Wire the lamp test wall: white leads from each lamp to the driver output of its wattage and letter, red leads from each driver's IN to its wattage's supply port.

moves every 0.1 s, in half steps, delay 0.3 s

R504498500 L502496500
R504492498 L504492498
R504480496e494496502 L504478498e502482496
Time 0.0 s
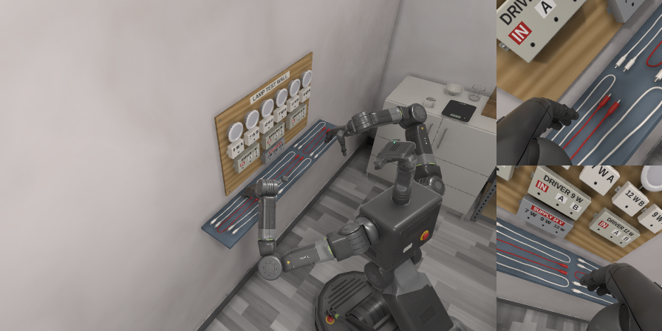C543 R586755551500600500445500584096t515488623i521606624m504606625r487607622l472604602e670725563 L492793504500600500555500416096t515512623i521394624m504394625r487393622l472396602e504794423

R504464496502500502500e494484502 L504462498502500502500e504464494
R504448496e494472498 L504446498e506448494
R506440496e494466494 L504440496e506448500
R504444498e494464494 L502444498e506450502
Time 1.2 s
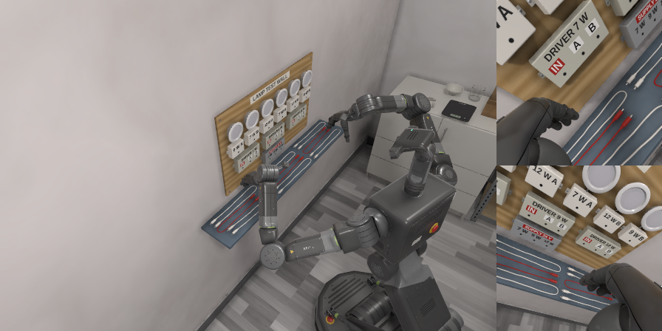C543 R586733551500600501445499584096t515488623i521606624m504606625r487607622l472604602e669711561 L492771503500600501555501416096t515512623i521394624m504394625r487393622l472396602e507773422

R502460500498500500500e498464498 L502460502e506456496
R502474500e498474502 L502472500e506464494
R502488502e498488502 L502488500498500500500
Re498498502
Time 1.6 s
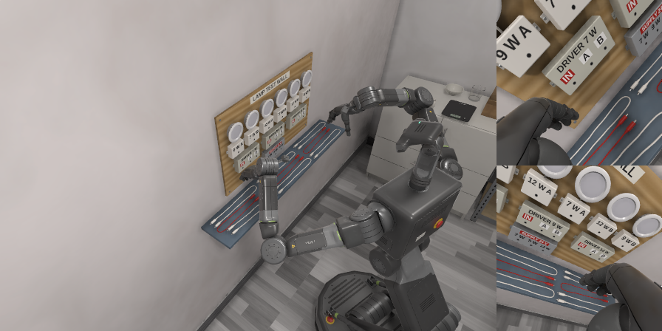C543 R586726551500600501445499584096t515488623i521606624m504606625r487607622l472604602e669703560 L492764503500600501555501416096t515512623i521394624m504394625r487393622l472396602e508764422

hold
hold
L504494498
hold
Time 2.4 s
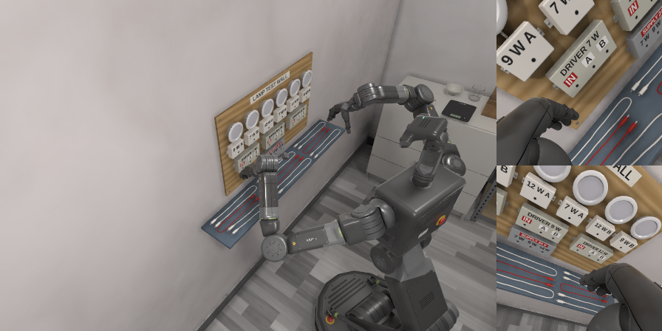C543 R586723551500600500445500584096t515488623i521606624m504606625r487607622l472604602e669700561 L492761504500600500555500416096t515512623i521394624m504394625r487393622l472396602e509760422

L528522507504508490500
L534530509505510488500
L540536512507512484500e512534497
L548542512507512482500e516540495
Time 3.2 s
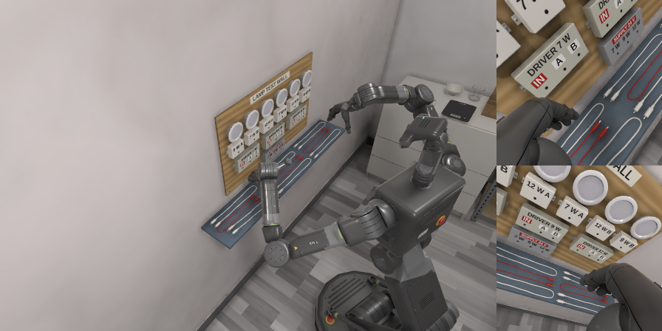C543 R586723551500600500445500584096t515488623i521606624m504606625r487607622l472604602e669700561 L502771507514599505546498411096t515512623i521394624m504394625r487393622l472396602e511767420

L572550495513510467500
L574546491516508465500
L575542485516506461500
L573536481516504459500
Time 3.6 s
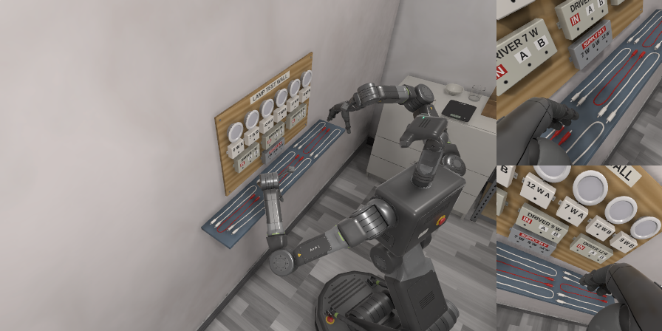C543 R586723551500600500445500584096t515488623i521606624m504606625r487607622l472604602e669700561 L515781508533594510537497407096t515512623i521394624m504394625r487393622l472396602e516776416

L571532475516502459500e552544446
L567524471516498459500e555536438
L562520465516494457500e559530433
L554514462516490457500e565526431
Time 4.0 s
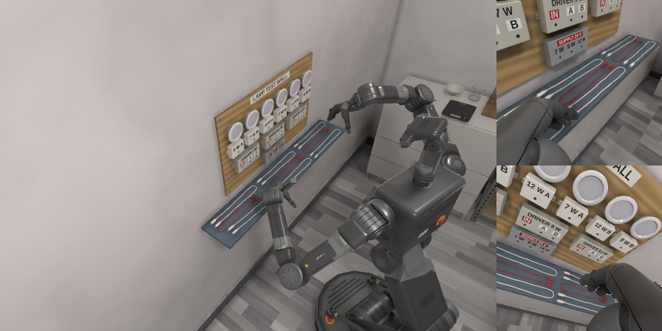C543 R586723551500600500445500584096t515488623i521606624m504606625r487607622l472604602e669700561 L530788505557580518533498406096t515512623i521394624m504394625r487393622l472396602e525786408

L546510458514486457500e567520427
L536504456512482458500e567510427
L530500451510480460500e569502425
L522498451510478462500e569492425
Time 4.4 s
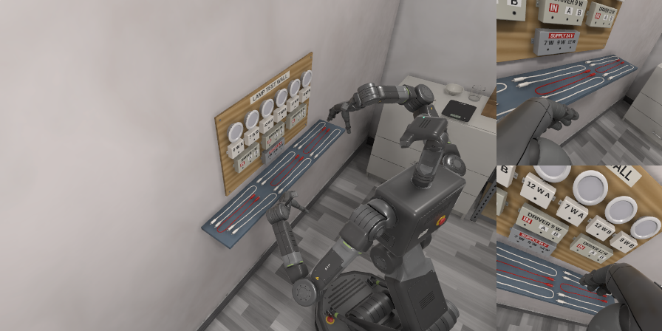C543 R586723551500600500445500584096t515488623i521606624m504606625r487607622l472604602e669700561 L542792499575559529537499407096t515512623i521394624m504394625r487393622l472396602e536792396

L516496451508476464500e567484427
L508494450506474466500e565476429
L504492450503474470500e563470433
L498494450503474472500e561464437
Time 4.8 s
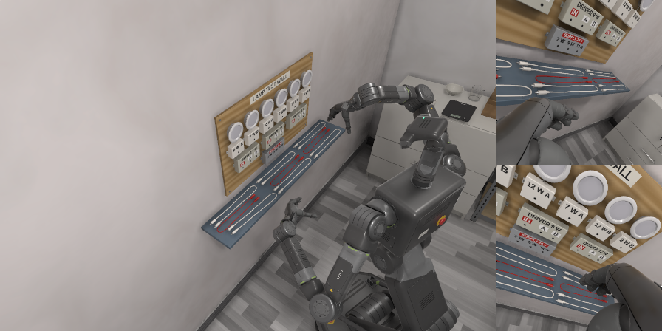C543 R586723551500600500445500584096t515488623i521606624m504606625r487607622l472604602e669700561 L547791490582535544549494413096t515512623i521394624m504394625r487393622l472396602e550793381

L496494452501474476500e557460442
L492494454499474478500e552456448
L492492458499476480500e546454454
L490492460499478482500e542454458
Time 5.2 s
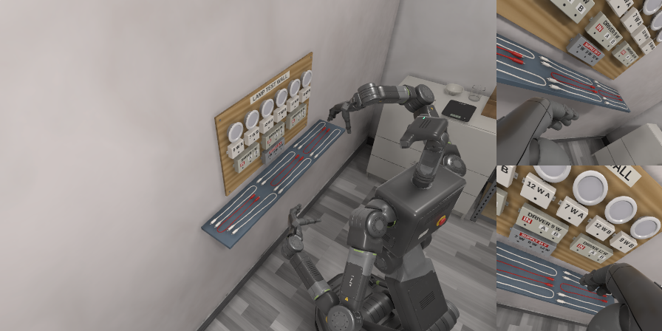C543 R586723551500600500445500584096t515488623i521606624m504606625r487607622l472604602e669700561 L547789481578518560562485423096t515512623i521394624m504394625r487393622l472396602e563787368

L490492464497478486500e538456464
L489494468497480488500e533458469
L491494472496482490500e529460475
L493494476496486490500e525466479
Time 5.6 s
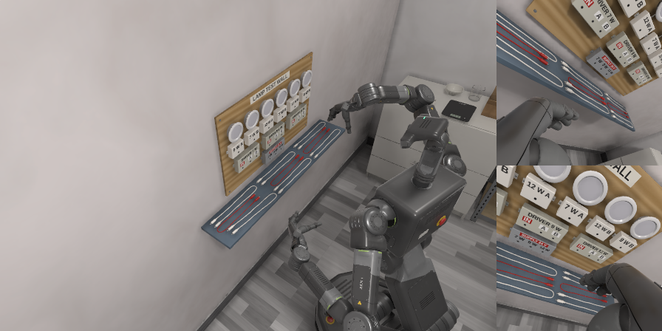C543 R586723551500600500445500584096t515488623i521606624m504606625r487607622l472604602e669700561 L545788473569509571571476434096t515512623i521394624m504394625r487393622l472396602e572779358

L495496480496488492500e519472485
L495496486498492494500e513478489
L496496492498494498500e508484492
Le504492496
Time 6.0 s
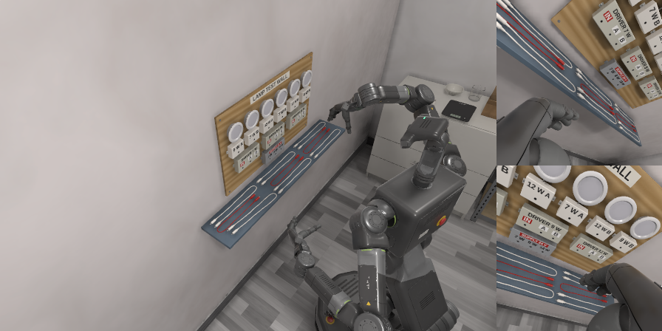C543 R586723551500600500445500584096t515488623i521606624m504606625r487607622l472604602e669700561 L543787467561507579576469443096t515512623i521394624m504394625r487393622l472396602e578771353

L500498500500498500500
hold
hold
hold
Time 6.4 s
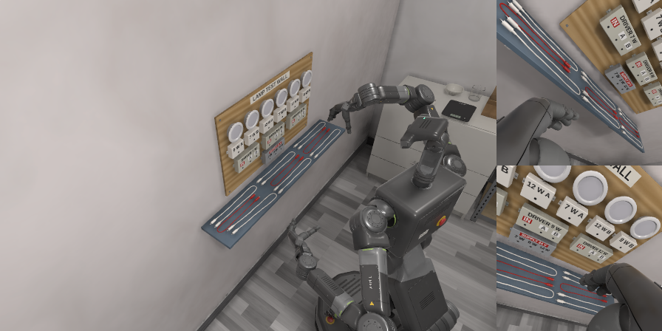C543 R586723551500600500445500584096t515488623i521606624m504606625r487607622l472604602e669700561 L542786465558506581578468446096t515512623i521394624m504394625r487393622l472396602e580767351

hold
hold
L502498506
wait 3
B501500502
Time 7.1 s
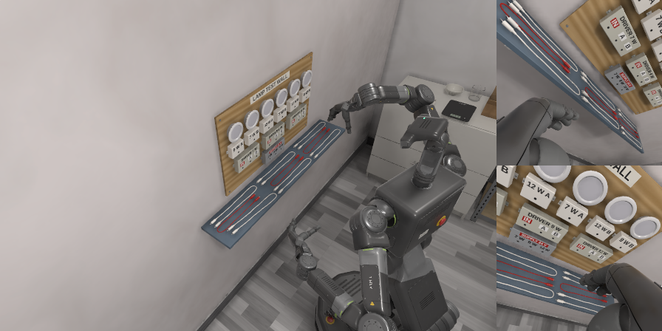C543 R586723551500600500445500584096t515488623i521606624m504606625r487607622l472604602e669700561 L542786465558506581578468447096t515512623i521394624m504394625r487393622l472396602e580768351

B505501511
B513502528
B521504546
B527506559
B531507565
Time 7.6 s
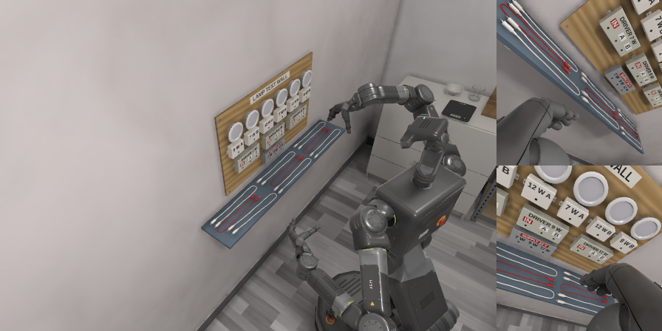C543 R585723551500600500445500583096t515488623i521606624m504606625r487607622l472604602e667700562 L542786464557506582579468447096t515512623i521394624m504394625r487393622l472396602e581767351

B531506565
B527505559
B521504547
B513503528
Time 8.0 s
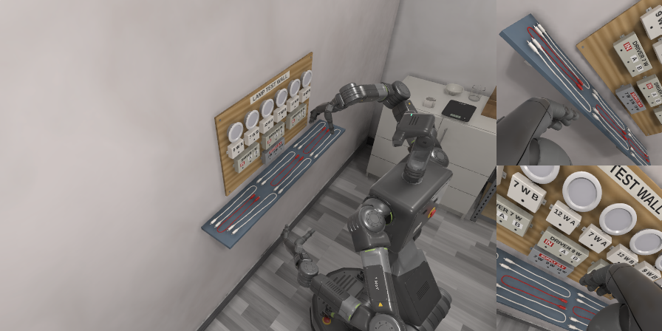C543 R563723550500600500433500574096t515488623i521606624m504606625r487607622l472604602e643700572 L533786458544506590586468460096t515512623i521394624m504394625r487393622l472396602e589767351

hold
hold
hold
hold
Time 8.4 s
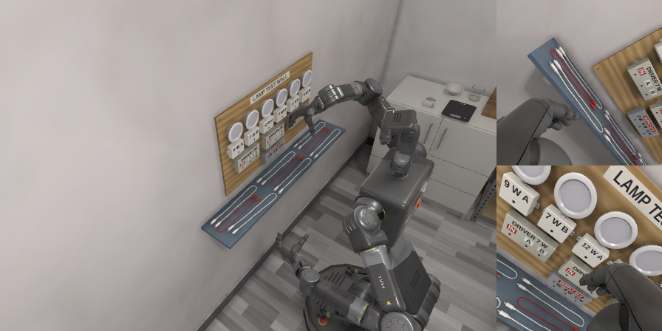C543 R543723545500600500423500564096t515488623i521606624m504606625r487607622l472604602e620700579 L527786450531506595590467472096t515512623i521394624m504394625r487393622l472396602e598767352

hold
hold
hold
hold
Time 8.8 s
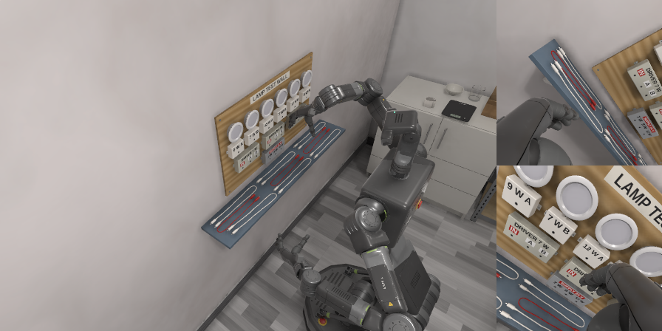C543 R544723545500600500423500564096t515488623i521606624m504606625r487607622l472604602e620700579 L528786450531506595590468472096t515512623i521394624m504394625r487393622l472396602e597767352

hold
hold
Ri498500500m500487500r500495501
Ri496500500m500461491r500472499l501485506
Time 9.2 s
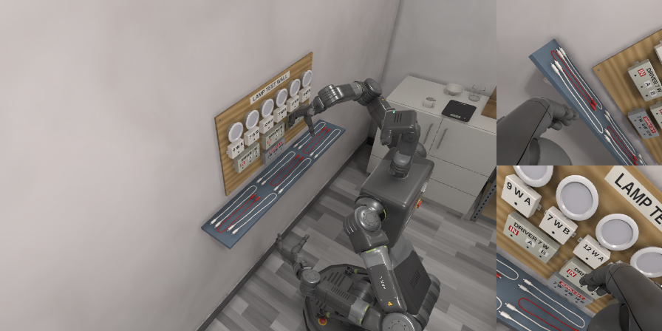C543 R543723545500600500423500564096t515488623i521606624m504606625r487607622l472604602e620700579 L527786450531506595590468472096t515512623i521394624m504394625r487393622l472396602e597767352

Ri495500500m501444468r501440477l505454502
Rm502455454r502442452l507437477
Ri498500500m502478461r505468448l506454454
Rr502494469l504483460
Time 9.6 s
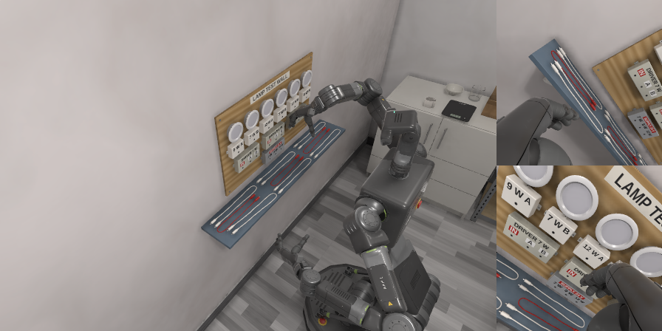C543 R544723545500600500423500564094t515488623i519606624m504589624r487597623l472601604e620700579 L527786450531506595590468472096t515512623i521394624m504394625r487393622l472396602e597767352

Rr500500489l501499481
Rm500500498l500501494
Rr500500498l500501497
R500502500496500500500r500500499l500501497
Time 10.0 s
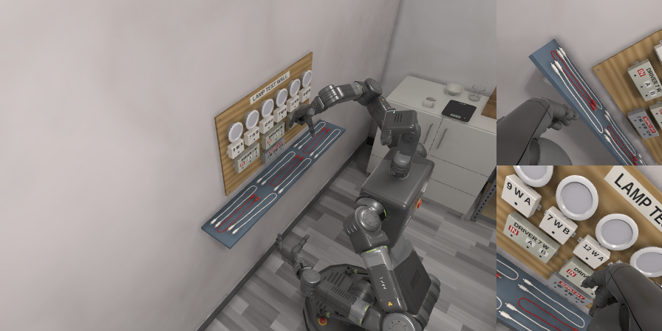C543 R544723545500600500423500564072t515488623i516605624m506544576r490540569l478538567e620700579 L527786450531506595590468472096t515512623i521394624m504394625r487393622l472396602e597767352

R498506494490500502500
R497510486482498503500l501500499
R497514478474498503500
R497516470466498504500
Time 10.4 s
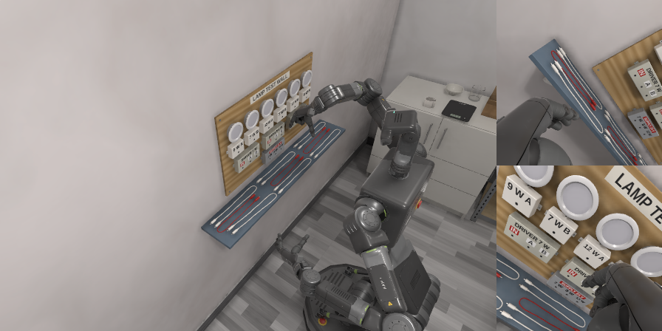C543 R544723544500600499423501564072t515488623i515606624m506544575r490540566l478539560e620700579 L527786450531506595590468472096t515512623i521394624m504394625r487393622l472396602e597767352

R498518460456498504500e505530516
R500516450446500504500e509534518
R505510442436502503500e509544520
R507502436428504503500e511552523
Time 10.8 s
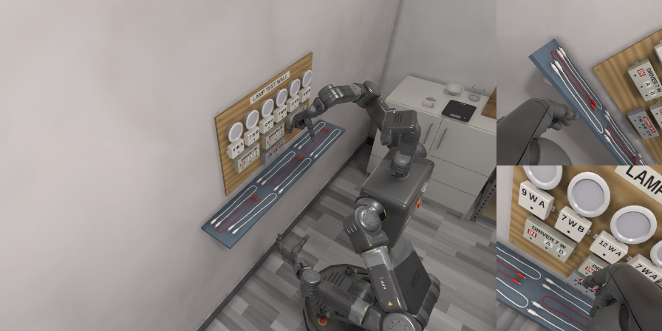C543 R543726538497598480422510562072t515488623i515606624m506544575r490540566l479539560e619704581 L527786450531506595590468472096t515512623i521394624m504394625r487393622l472396602e597767352

R511488436420506500500e513556523
R515474437410508496500e517560523
R521458443402510492500
R524442453395512485500
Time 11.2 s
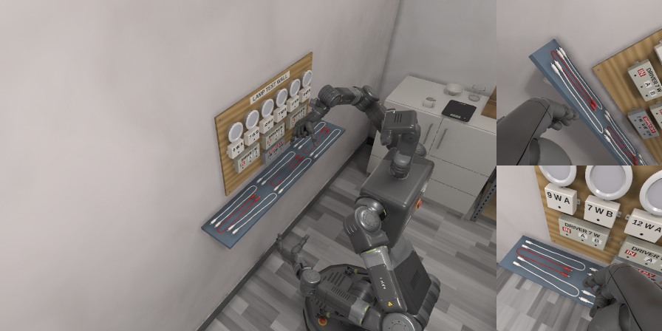C543 R544727524495581442423534553072t515488623i515606624m506544575r490540566l479539560e621712584 L527786450531506595590468472096t515512623i521394624m504394625r487393622l472396602e597768352

R525424469389514479500
R526408491381516473500
R527398519375516466500
R526396549372516458500
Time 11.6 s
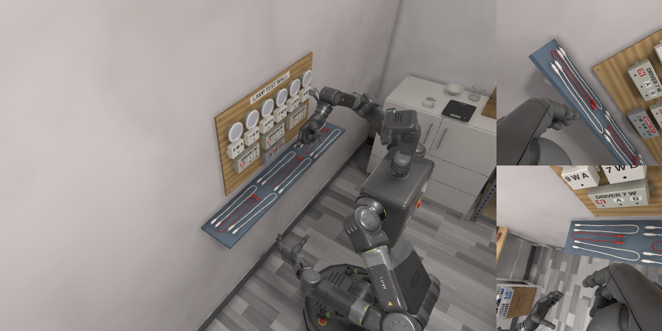C543 R548716512493530405429566526072t515488623i515606624m506544575r490540566l479539560e625725589 L527786450531506595590468472096t515512623i521394624m504394625r487393622l472396602e597767352

R522398581368512452500
R519406613362508448500
R516424643358504444500
R513448665354500442500
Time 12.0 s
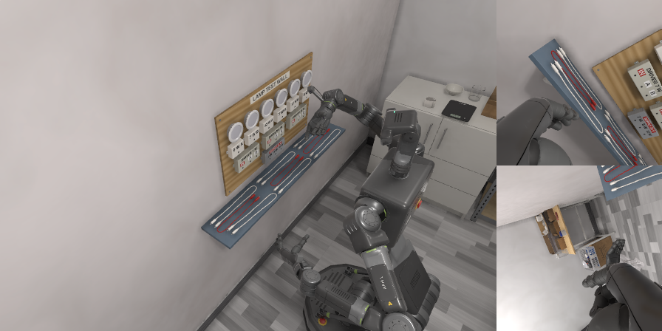C543 R552694516479454414448580470072t515488623i515606624m506544575r490540566l479539560e632740592 L527786450531506595590468472096t515512623i521394624m504394625r487393622l472396602e597767352

R512478679355496440500
R512512687353492439500
R512546687350488441500
R512578675348486445500
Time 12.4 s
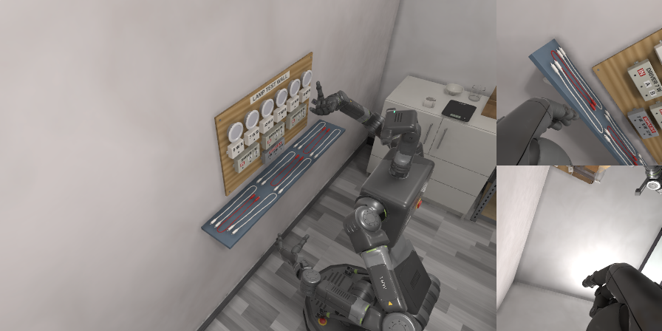C543 R554680541454416471469546417072t515488623i515606624m506544575r490540566l479539560e644754592 L527786450531506595590468472096t515512623i521394624m504394625r487393622l472396602e597767352

R517606657348486447500
R522630633348488449500
R529648603352490451500e583520472
R535660572354492451500e577512471
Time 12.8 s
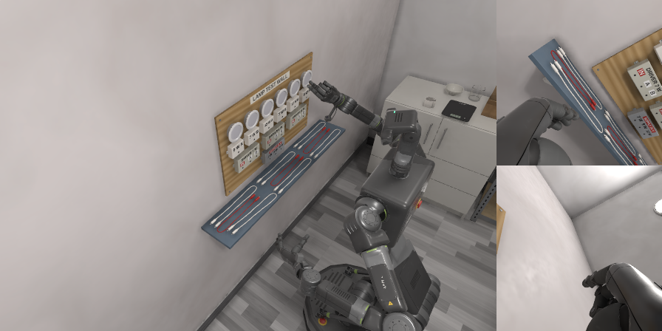C543 R555690582421457543478455414072t515488623i515606624m506544575r490540566l479539560e661764589 L527786450531506595590468472096t515512623i521394624m504394625r487393622l472396602e597767352

R544662542358496454500e575502471
R555658516364504452500e569490473
R564646495374510450500e567484475
R573626481392512451500e557482477
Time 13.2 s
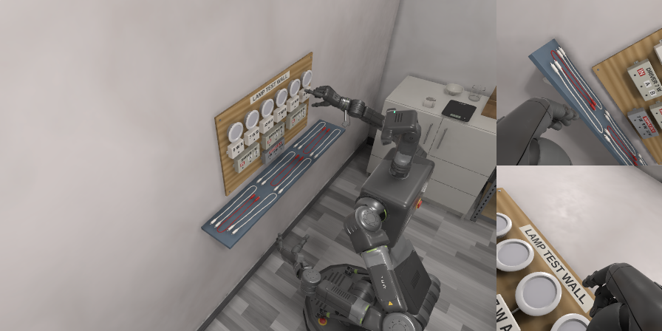C543 R561721600415532542458411483072t515488623i515606624m506544575r490540566l479539560e677768584 L527786450531506595590468472096t515512623i521394624m504394625r487393622l472396602e597768352

R579602477412512454500e551484476
R583576482434512457500e543486478
R583552488452510462500
R578532493467506467500
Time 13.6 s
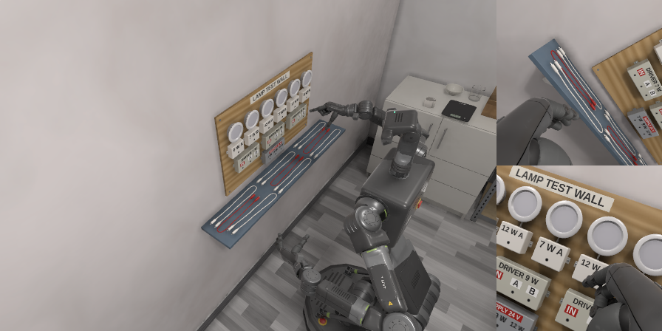C543 R575750597434575501435443550072t515488623i515606624m506544575r490540566l479539560e690766578 L527786450531506595590468472096t515512623i521394624m504394625r487393622l472396602e597767352

R574520497477502473500e529496479
R572512499483500475500e529494481
R570510497487498477500e527492481
R568506495489498479500e525496481
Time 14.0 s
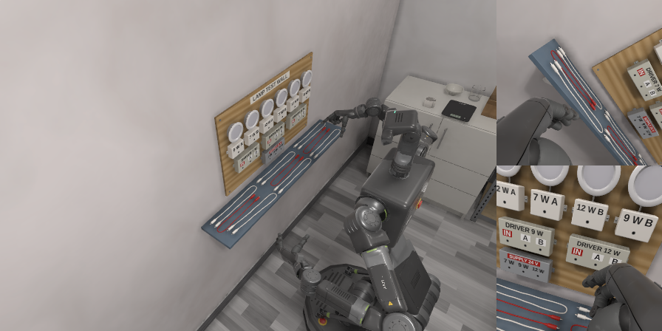C543 R590760594451585480429475566072t515488623i515606624m506544575r490540566l479539560e698765574 L527786450531506595590468472096t515512623i521394624m504394625r487393622l472396602e597768352

R564502493491496482500e523496481
R560498493491496484500e521496483
R554498490493494484500e519494485
R550496490493494486500e519494485
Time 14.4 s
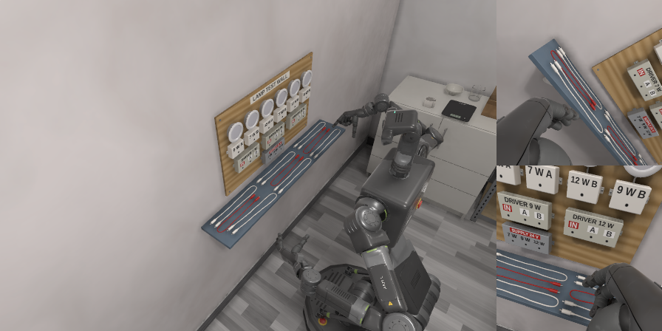C543 R605763592464588471427492568072t515488623i515606624m506544575r490540566l479539560e703764570 L527786450531506595590468472096t515512623i521394624m504394625r487393622l472396602e597768352

R546496490495494488500e515494487
R540496490494496490500e515496487
R534496490494496490500e512496491
R529496489494496492500e508494492
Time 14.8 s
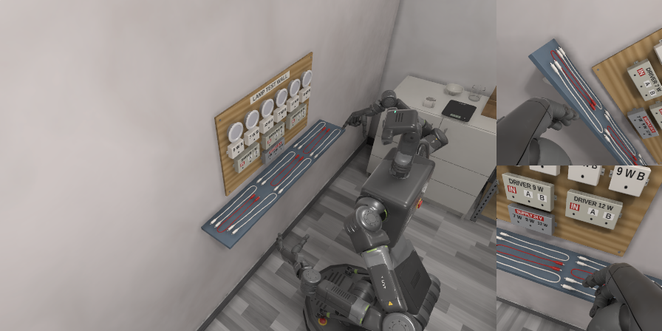C543 R618763590475590464424505565072t515488623i515606624m506544575r490540566l479539560e707764567 L527786450531506595590468472096t515512623i521394624m504394625r487393622l472396602e597767352

R522496493496496494500e508496492
R516496495498496494500e506496494
R512496497e504498496
hold
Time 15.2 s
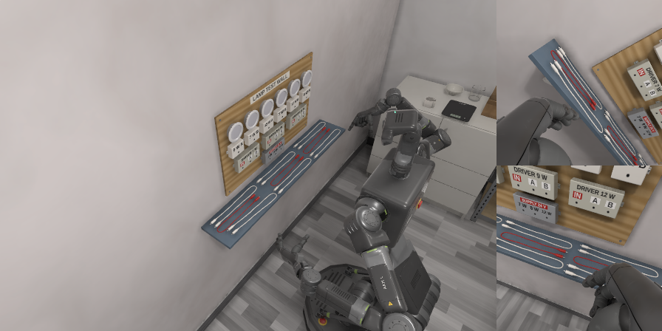C543 R626762587481590460423511563072t515488623i515606624m506544575r490540566l479539560e709763565 L528786450531506595590468472096t515512623i521394624m504394625r487393622l472396602e597768352

hold
R498498500498500500500
hold
hold
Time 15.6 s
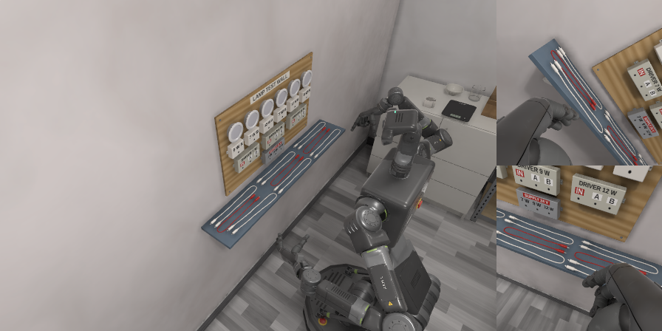C543 R628762587483590460423513562072t515488623i515606624m506544575r490540566l479539560e710762564 L527786450531506595590468472096t515512623i521394624m504394625r487393622l472396602e597768352

hold
hold
R496500502
R494498502
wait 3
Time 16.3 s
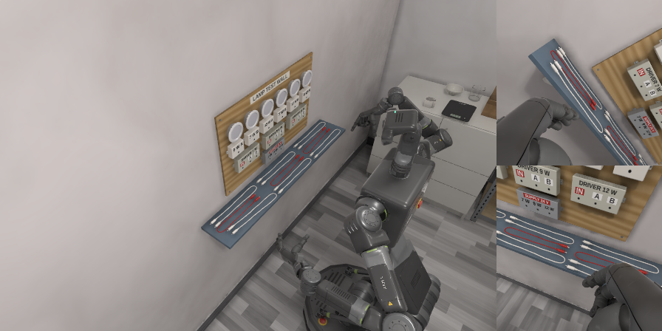C543 R628761587483590459423514562072t515488623i515606624m506544575r490540566l479539560e710762564 L528786450531506595590468472096t515512623i521394624m504394625r487393622l472396602e597767352

R479512515t500504501i500497501
R459524532t500509502i500491502
R431542555t500511501i500489501
R415554568t500512500i500488499
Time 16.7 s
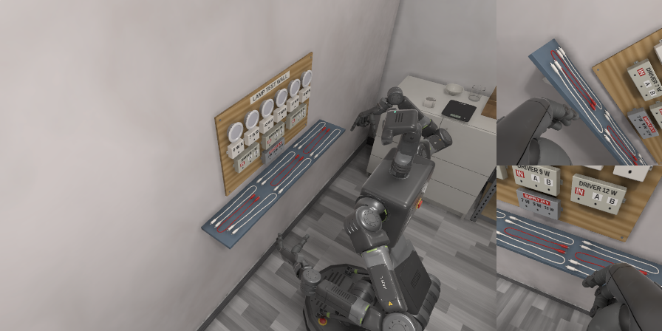C543 R628761587483590459423514562072t515488623i515605624m506544575r490540566l479539560e710762564 L527786450531506595590468472096t515512623i521394624m504394625r487393622l472396602e597767352

R405566576t500505500i500497500
R403572572t500517501i500483501m500500497r500500498l500500498
R408588554t500502499i500498499m500499500r499500500l500499500
R414604532t500505500i500494500m500499500e432390551
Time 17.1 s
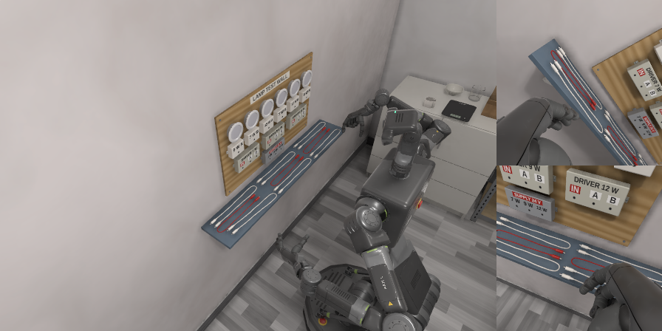C543 R617768595484589458422514561053t515500625i515593625m506544575r490540566l479539560e708753570 L528786450531506595590468472096t515512623i521394624m504394625r487393622l472396602e597767352

R421616517502502500500t501513499i501488498m500500498r500501498l500500499e416410548
R425614511t499496499i500504499m500501500r500500501l500501500e402440548
R438596507t499493498e406466540
R452574504m500500502l500500501e423480529
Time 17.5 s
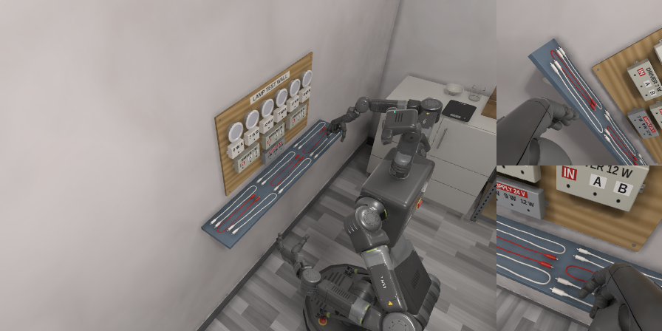C543 R598788606484590458422515561040t515509625i515584625m506543574r490540566l479539559e697731581 L528786450531506595590468472096t515512623i521394624m504394625r487393622l472396602e597767352

R474540503e455486514
R488516501e482494505
hold
hold
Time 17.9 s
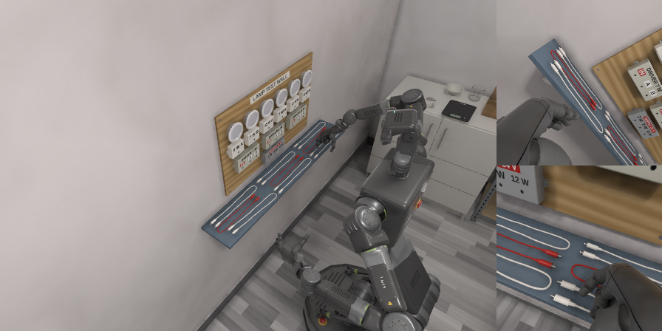C543 R587805607484590459422515561046t515505623i515589624m506544574r490540566l478539559e680722588 L527786450531506595590468472096t515512623i521394624m504394625r487393622l472396602e597767352

hold
R488512489
R481526479
R479534475500500500500
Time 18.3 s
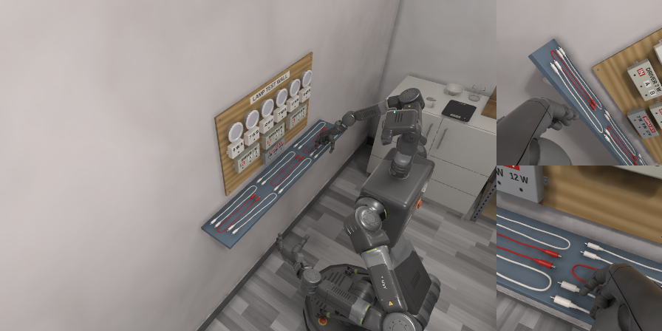C543 R587805608484590459423514562047t515505623i515589624m506544574r490540566l478539559e677721589 L528786450531506595590468472096t515512623i521394624m504394625r487393622l472396602e597768352

R483532481
R490532490
R494530498
R490520508
